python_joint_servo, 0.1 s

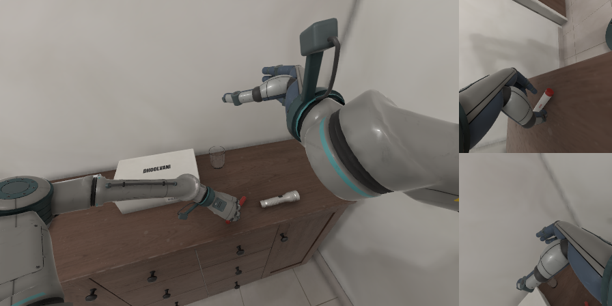R joints 145 46 83 128 40 68 -40, 459 47 520, 49 85 -22, 87 -47 13, 93, tips 15 -10 122, 21 103 119, 4 105 123, -13 105 119, -28 101 98. L joints 106 58 53 112 -43 -31 -91, 499 88 29, 49 -18 -85, 34 94 0, 22, tips 15 -19 122, 15 -76 123, 7 -36 87, -9 -32 78, -18 -32 71. Torso joints 757. Camera 134 18 625, 76 16 -63, 21 -98 0
right.servo_j([2.523, 0.809, 1.453, 2.226, 0.698, 1.192, -0.701])
right.gripper.move(0.093)
right.move_thumb(0.015, -0.010, 0.122)
right.move_index(0.021, 0.103, 0.119)
right.move_middle(0.004, 0.105, 0.123)
right.move_ring(-0.013, 0.105, 0.119)
right.move_little(-0.028, 0.101, 0.098)
left.servo_j([1.847, 1.009, 0.931, 1.962, -0.743, -0.538, -1.590])
left.gripper.move(0.022)
left.move_thumb(0.015, -0.019, 0.122)
left.move_index(0.015, -0.076, 0.123)
left.move_middle(0.007, -0.036, 0.087)
left.move_ring(-0.009, -0.032, 0.078)
left.move_little(-0.018, -0.032, 0.071)
torso.move(0.757)

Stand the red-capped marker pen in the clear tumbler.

left.servo_j([1.803, 0.993, 0.937, 1.938, -0.744, -0.512, -1.628])
left.move_middle(0.007, -0.037, 0.086)
left.move_little(-0.018, -0.033, 0.071)
